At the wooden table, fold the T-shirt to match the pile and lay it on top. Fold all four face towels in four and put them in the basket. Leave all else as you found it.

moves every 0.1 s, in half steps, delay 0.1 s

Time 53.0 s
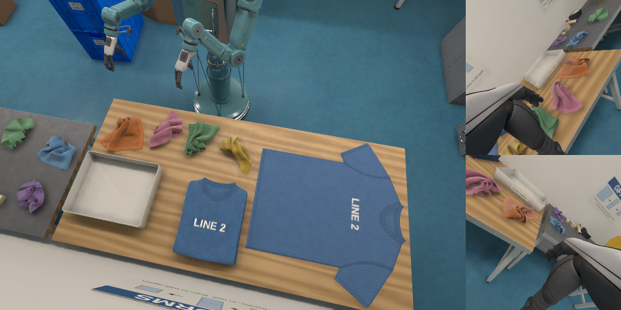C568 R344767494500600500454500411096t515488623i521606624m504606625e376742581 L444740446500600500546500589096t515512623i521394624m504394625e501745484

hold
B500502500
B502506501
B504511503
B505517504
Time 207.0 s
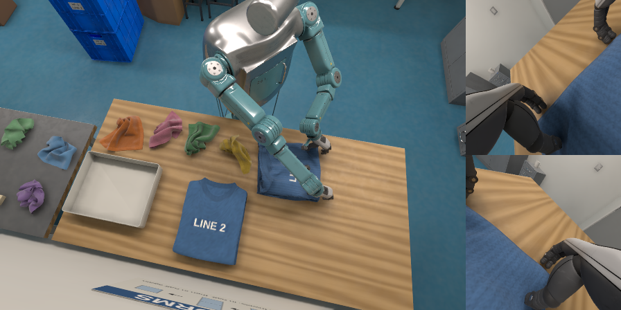C568 R600796318491600502598510484060t515509624i521584625m504584625e534716363 L605795375492600501402492516059t515490625i521416625m504416625e614745446

L500508498
Rt501503500 L500508500
hold
R500506500t501504500i500497500m500497500 Lt501498500i500503500m500503500
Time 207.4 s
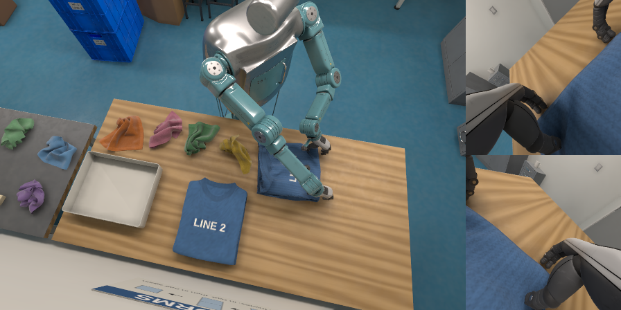C568 R600796319491600502598509484060t515509624i521584625m504584625e534716363 L605796375492600501402492516059t514490624i521416625m504416625e614745446

Rt500505500i500496500m500498500 Lt501492500i500505500
Rt501515499i500490500m500495500 Lt502482498i500511499m500506499
Rt502525497i500485499m500492499 Lt502472495i499517497m500509498
R500508500t502526496i500485498m500492499 Lt502478496i499512498m500508499
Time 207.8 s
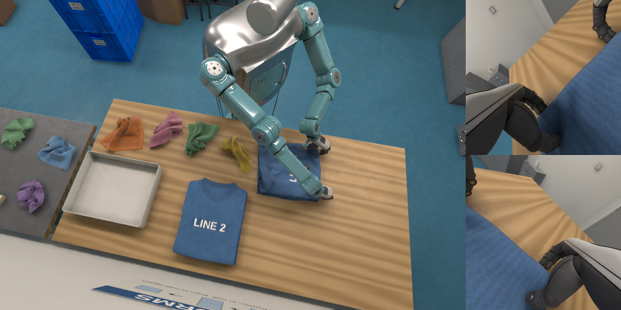C568 R600796319491600502598510484051t515513624i521577625m504581625e534717363 L605796375491600501402491517047t515483624i521423625m504420625e614745446

Rt502525494i500486497m500490498 Lt500507501i500495501m500500501
R500508500t499489501i501510501m500503501 Lt499518503i501488502
Rt499481503i501516502 Lt499521503i501487502m500496501
Rt499476503i501518502 Lt500517501i500496500
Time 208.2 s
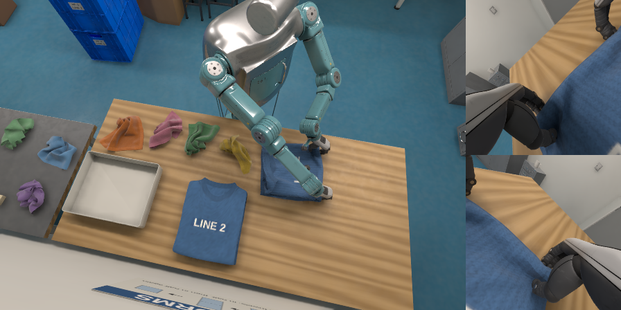C568 R601796318491600502598509484030t516528622i521571624m504575624e533718363 L605796375492600501402492516042t515480624i521422625m504422625e614745446

Rt499481501i500506500 Lt500513500i500501500
Rt500486500i500499500 Lt501509500
Ri499496500 Lt501505500i500502500
Rt500503500m500497500 Lt501497500i500503500m500503500
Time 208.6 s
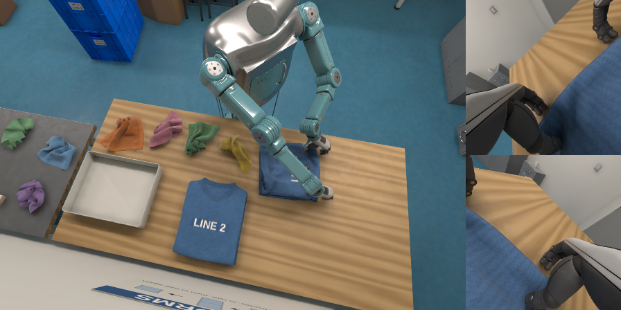C568 R601796318491600502598509484058t515507624i522582625m504579625e533718363 L606796375492600501402492516057t515493624i521420625m504421625e614745446

Ri500495500 Lt500495500i500504500
Rt500506500 L498506500t500494500m500502500
Rt500506500 Lt500494500
Rt500506500i500498500 Lt501494500
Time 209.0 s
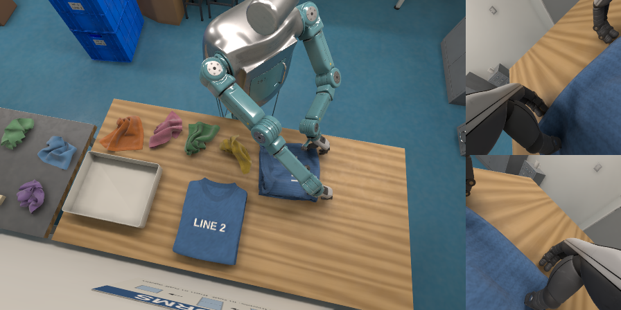C568 R601796318491600502598509484053t515509624i521578625m504576625e533718363 L605796375492600501402492516051t514490624i521423625m504424625e614745446

Rt500506500 Lt501494500
Rt500506500 Lt501494500
Rt500506500 Lt501494500
Rt500506500 L502508502t501492500i500505500m500503500
Rt500506500 Lt501483498i500511498m500506499
Ri500497500m500498500 L502506502t502474495i499516496m500509498
Rt501514499i499491499m500495499 Lt501498500i500496500m500497500
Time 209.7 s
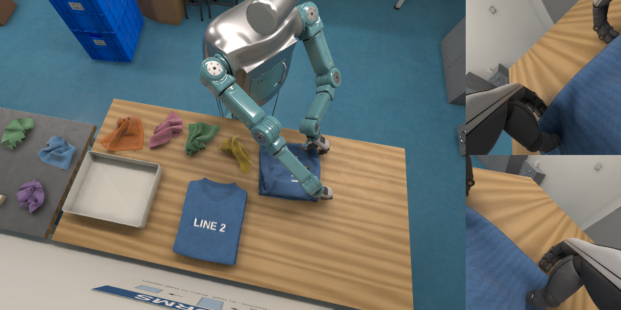C568 R600796318491600502598509484049t515512624i521577625m504576625e533717363 L605796375491600501402491517042t515484624i521428625m504426625e614745446

R500508500t502524496i499485497m500492498 Li500490502
Rt502525495i499485497m500492498 Lt500512502i501486502
Rt500498501i501507501m500504501 Lt500511502i500495501
Rt500489502i501514502 L500508500t500510501i500499500
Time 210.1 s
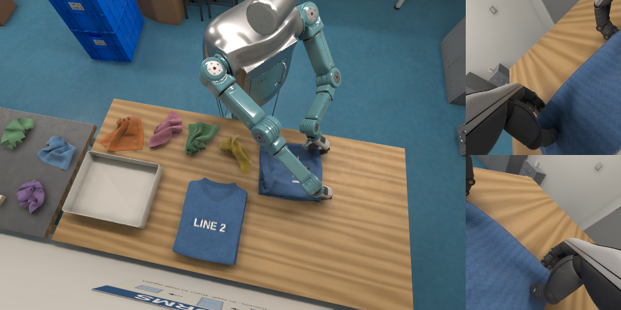C568 R600796318490600502598510484024t515527622i520564623m504569624e533717363 L605796375492600501402492516038t515478624i521424625m504424625e614745446

Rt500485503i501516502
Rt500487501i500506500m500503500 Lt500507501i500501500
Rt500489501i500501500
Ri500498500
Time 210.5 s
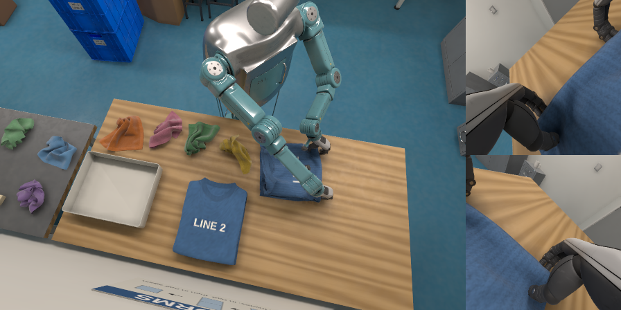C568 R601796318491600502598509484043t515519624i521578625m504575625e533717363 L606796375492600501402492516045t515484624i521423625m504424625e614745446

Rt500500501i500497500m500498500 L498506502t501498500i500503500m500503500
Rt500506500i500498500m500499500 Lt501494499i500504499m500501500
Rt501519497i499491499m500495499 Lt502480496i500512498m500505499
R498508500t500504499i500498500m500499500 Lt500497500i500502500m500501500
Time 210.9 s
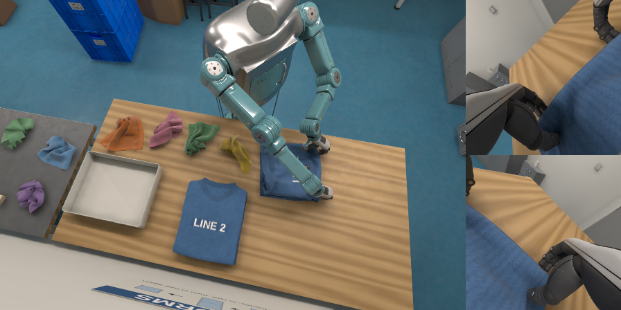C568 R601796319491600502598509484044t515516625i521576625m504575625e533717363 L605796375491600501402491516043t515483625i521426625m504425625e614745446

Rt501516497i500490498m500495499 Lt501486498i500508499m500505499
Rt500497501i500502501m500501501 Lm500505500
Ri500500501m500498501 L502508502t501489498i500508499
Rt500504500i500498500m500499500 Lt501486496i500509498m500506499
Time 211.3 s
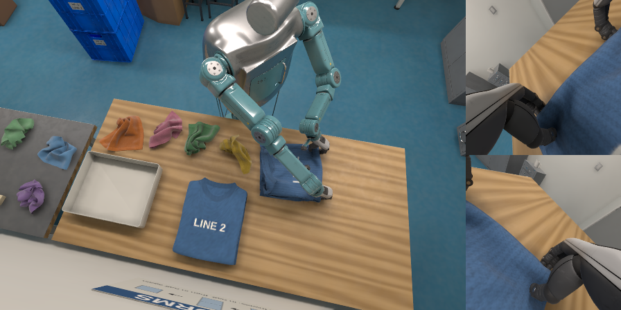C568 R600796318490600502598510484030t515524624i521568624m504571625e533717363 L605796375491600501402491517026t515473623i521434624m504430624e614745446

Rt501516496i500488497m500494498 Lt501491498i500505499
R498510500t502522494i500485496m500492498 Lt501496500i500502500m500503500
Rt502522494i500488497m500493498 Lt500499501
Rt502517495i499491498m500494499 Lt500500501i500500501
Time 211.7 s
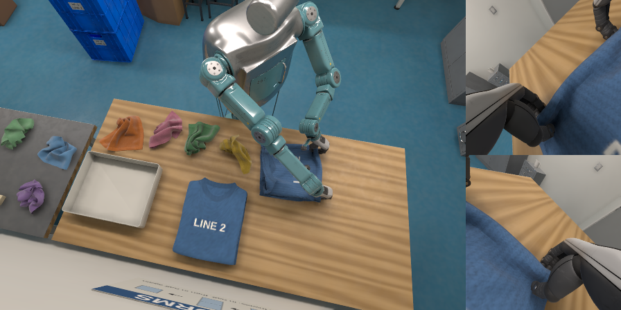C568 R600796319491600502598510484018t515531622i521562623m504567624e533717363 L605796375492600501402492516017t515468622i521438624m504434624e614745446

Rt502516494i499490497m500494498 Lt500497500i500503500m500502500
Rt502516495i499490497m500494499 Lt501489497i500508498m500505499
Rt503520492i500487495m500493498 L502506500t502483494i499512496m500507498
Rt504523490i499484494m500493498 Lt503472488i499518492m501511496
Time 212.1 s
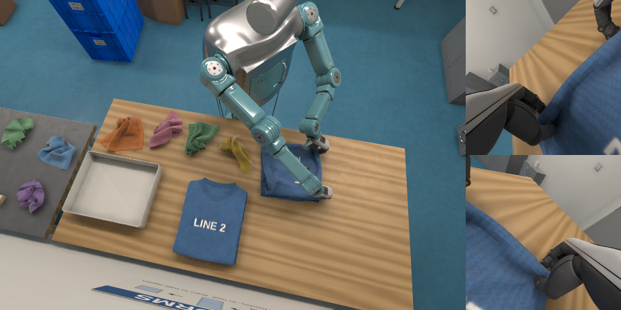C568 R600796319491600502598509484007t515538621i521558623m504561623e533717363 L605796375492600501402492516016t515468623i521439625m504435624e614745446

Rt504527487i499481492m500491497 Lt504470486i499519491m501510496
Rt505529485i499479491m500490497 L502508502t504469485i499521491m501509497
Rt505531484i500478490 Lm500509497
Rt506532483i501477490m501490496 Lt504468484i498522490m500510496
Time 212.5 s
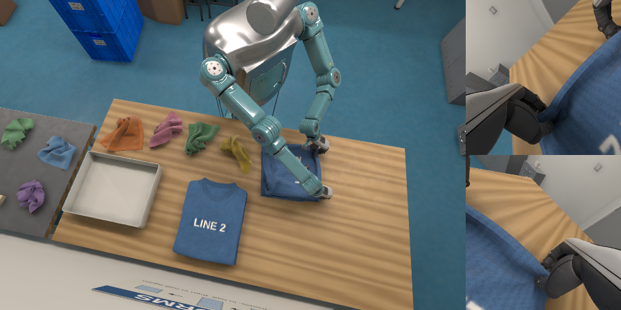C568 R601796319491600502598509484005t514539622i519558624m504559623e533717363 L605796375492600501402492516005t516462622i522442623m505441623e613745446

Rt506533483i501476489m501489495 Lt504467483i498524489m500511495
Lm500512495
Rt506534482i500475488m501488495 L502506502i499525488
Lt504466482i498525488
Li498526488m501512495
Rt505535481m500487494
Lt505465481m501513494
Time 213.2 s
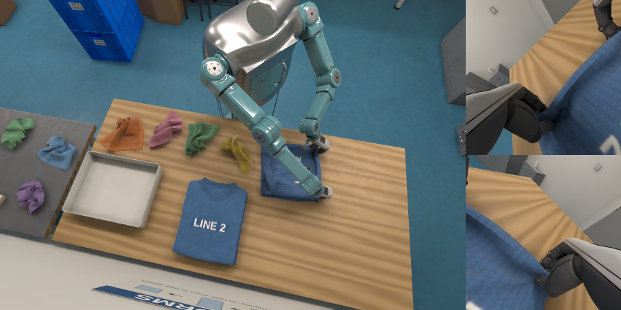C568 R601796318491600502598509484004t516539622i521557625m505558624e533717363 L605796375492600501402492516005t516462622i521442625m504442624e614745446

Li499527487
Ri498474487 Lt505464481m500513494
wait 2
R502504500 L506504501t505463480i499527486m501513494
R506498501e495520503 L512498500
R510492500e491522504 L518490497i499528486
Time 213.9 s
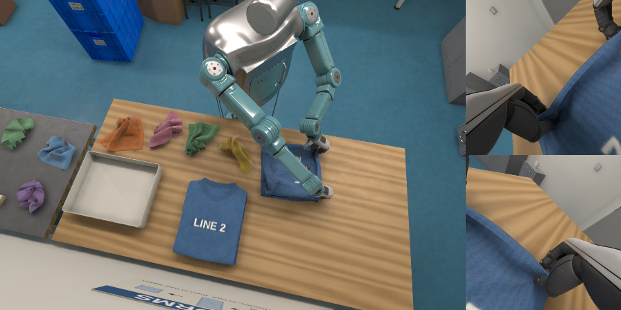C568 R601796319491600502598509484004t515539622i521557625m505558624e533718363 L606796375492600501402492517004t516463623i521443625m503443625e614745446

R508492500m500487494e495514503 L520482496m501514493
Re496506503 L514486497
Re498500502 L504494499t505462479
Ri498474487
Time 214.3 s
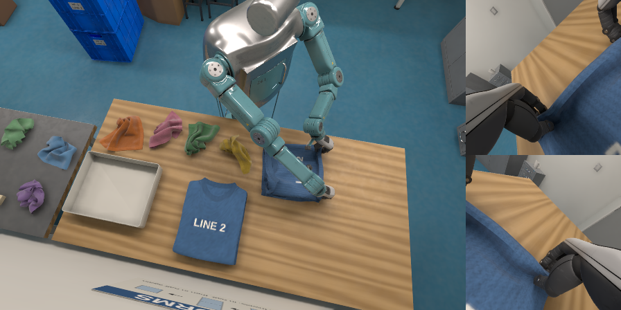C568 R602794319491600502598509484004t515539623i521557625m504558625e532721364 L609793374492600501402492516004t516463623i521443625m502444624e616744446

hold
hold
Rt505536480m501487494
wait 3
R497494496499502496500e480534502 L496496501502500498500
R495486497499502494500e462564503 L492488502501500496500
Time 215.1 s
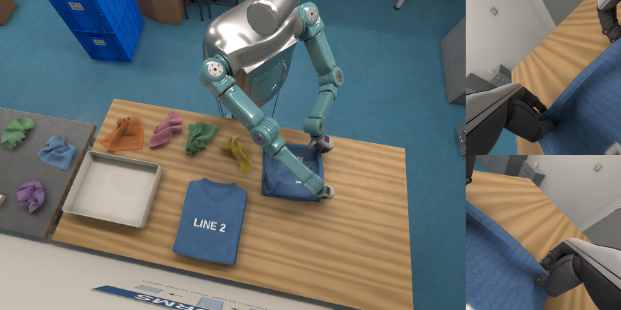C568 R602794318491600502598509484004t515538623i521557625m504557625e532721364 L609793374492600501402492516004t515463623i521443625m501444624e616744446

R488478502498500492500i498473486e451570501 L486480503498500492500
R489470504498498490500e453558501 L482474503498500490500
R489464504498500488500e457544500 L482466503498500490500
R486462503500500490500e464536501 L482464503500500490500
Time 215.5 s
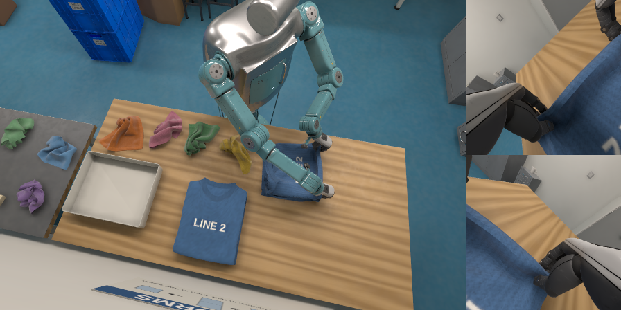C568 R601788319498600500599502484004t515538623i521557625m504557625e523734364 L606788375498600500401498516004t515463623i521443625m501444624e615743444

R486458503498500490500e469528500 L482460502498500490500e500482482
R486456503498500488500 L482458500498500490500e526440466
R486450501498502488500e466516494 L486454501498502490500e540406453
R486448501500502488500e462510485 L489452504500502488500e533396453
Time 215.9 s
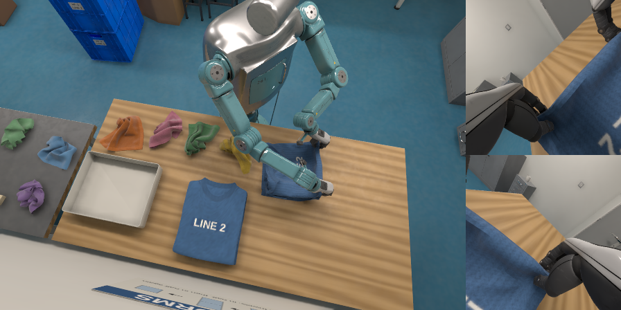C568 R598779319506600498598494483004t515539623i521557625m504557625e516741364 L602779375506600499402506517004t516463623i521443626m501444625e616737440

R488442502499502486500m501486493e459504478 L489446504500502488500i498529485e520398455
R489440504497502486500e456498474 L488438502500500488500e508398458
R487436505497502486500t505536480e460494475 L486434503500502488500t505462479e499398464
R486432503499502486500i498473486e467494480 L489432504499502486500e492402469
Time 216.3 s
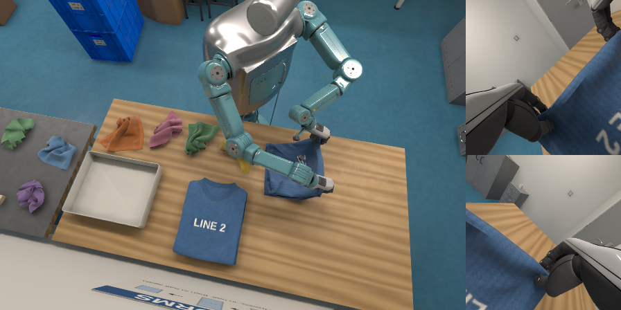C568 R596767320515599496597484482004t515539623i521557625m503557625e507742360 L600767376515599497403515518004t516463623i522443626m501444625e621716431

R486432503499502486500 L489430504497502486500e487404474
R489430504497502486500 L491428504498502488500e484408481
R489428504497502486500 L490426502500502488500e479412486
R488428502497502486500i498472486 L490426502500502488500e476414491
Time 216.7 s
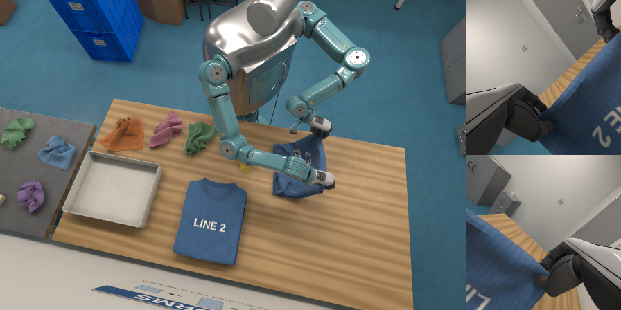C568 R593752320525597494595474481004t515539623i521558625m503558625e502741357 L598752376525597495405525519004t516462623i522443626m501444625e619695425

R486430503498502488500 L492428502497502486500e476424494
R488432502498502488500 L496430503497502486500e478428500
R491430504498502488500t505536480 L498430502498502488500t505462479m504514493e483432505
R491426504498504488500 L500428502498504490500e486434513
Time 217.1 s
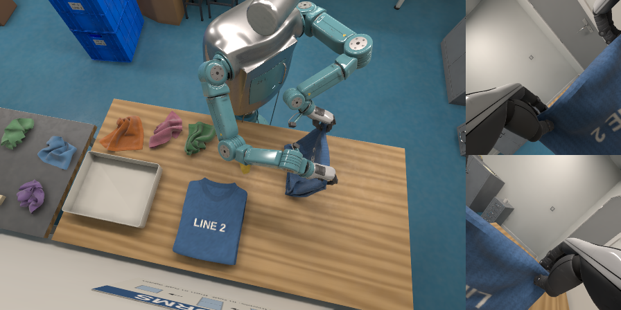C568 R591737321533594492592466480004t515539623i521558626m503558625e500740355 L597737377534594492408535520004t516462623i522443626m501444625e614679424

R491426504498506490500 L502426502500506490500e491438518
R491424504498506490500 L504422501498506490500e484428524
R491420504498504488500 L505422503498504490500e477418529
R491424506498504488500 L507424503498504488500e470416534
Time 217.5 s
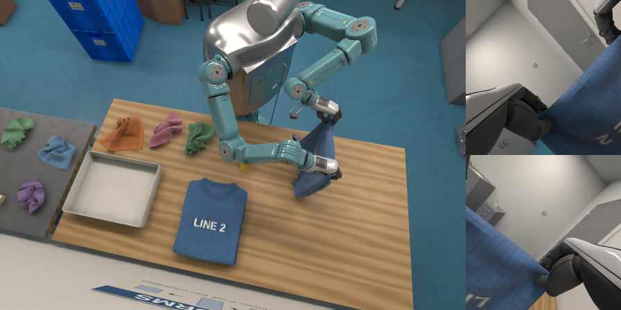C568 R589721322540591489588458477004t515539623i522558626m503558625e500736353 L598721377540591490412541523004t517462623i522443626m506443626e611664428

R491428506496506491500 L509428502498506488500e472426536
R493434505496506491500t506536480 L511432502498506490500e484446534
R493442505498504490500 L510440500496504491500
R491452506498506490500 L510450500496506491500
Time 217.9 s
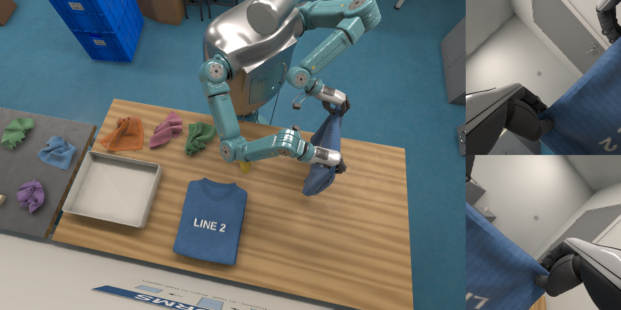C568 R588706323547587486584451475004t515539623i522558626m503558626e502731350 L600706377546588487416548525004t517462623i522443626m506443626e606649435

R491460506496512493500 L512460500498512492500
R491468508497516495500m502485492 L514468499499516494500
R492472512499520496500 L518474498497520496500
R493474514500522498500t506536480 L520476498498522498500
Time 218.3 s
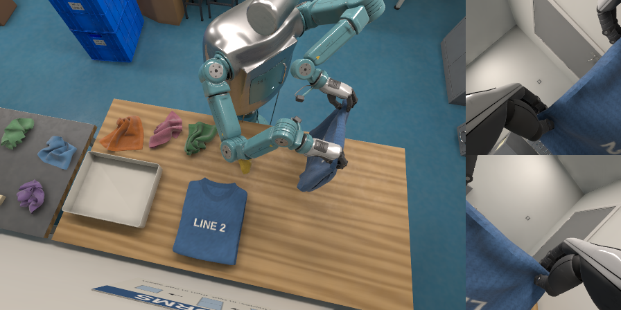C568 R586698324549585480579447468004t515540623i522558626m504558626e503729349 L603698377549585481421553532004t517462623i522443626m506443626e608645440

R493476516500522498500i497471485 L524476497500524498500
R493478518498524498500 L527476495500524498500
R494480520498524498500 L531478494498524498500
R492480522498524498500 L533480493498524498500
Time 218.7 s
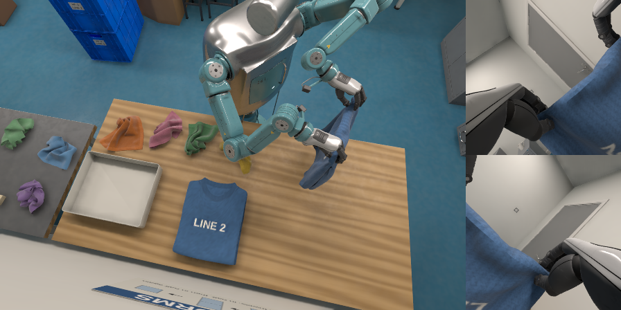C568 R584693327546584471571445456004t515539623i522558626m506559626e506727349 L608692376546584472429554545004t518462623i522443626m506443626e616643449

R492482522500522498500 L535482493500524498500e538502550
R492484522500522498500 L537484493500524498500
R492486524500524498500 L539488492498524498500
R493488526498524498500 L541490490498522498500
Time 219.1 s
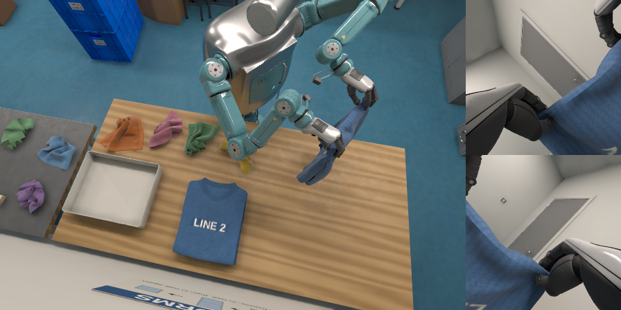C568 R582689331542583463562444445004t514539623i522558626m506559626e510725350 L616689374542583464438555556004t519462623i522442626m506443626e624644459

R494494524498520500500 L539492490498520498500
R494496520500518500500e509480496 L533496491498518500500
R495498515500514500500e500480492 L525498493500514500500
R496498511500510498500e498484492 L518498497500510498500
